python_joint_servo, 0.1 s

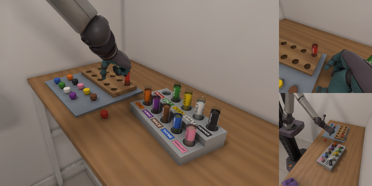R joints -13 25 -10 116 91 21 -69, 535 135 143, -4 44 -90, 100 1 -4, 28, tips 15 17 125, 15 76 125, 6 44 74, -10 40 66, -22 39 59. Torso joints 685. Base. Camera 184 -438 435, 57 67 -48, 77 -64 2
arm.servo_j([-0.225, 0.439, -0.168, 2.020, 1.591, 0.372, -1.209])
arm.gripper.move(0.028)
arm.move_thumb(0.015, 0.017, 0.125)
arm.move_index(0.015, 0.076, 0.125)
arm.move_middle(0.006, 0.044, 0.074)
arm.move_ring(-0.010, 0.040, 0.066)
arm.move_little(-0.022, 0.039, 0.059)
torso.move(0.685)
base.move(0.000, 0.000, 0.000)

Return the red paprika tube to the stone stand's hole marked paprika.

arm.servo_j([-0.563, 0.519, -0.416, 1.844, 1.076, 0.264, -0.575])
arm.move_little(-0.022, 0.039, 0.060)
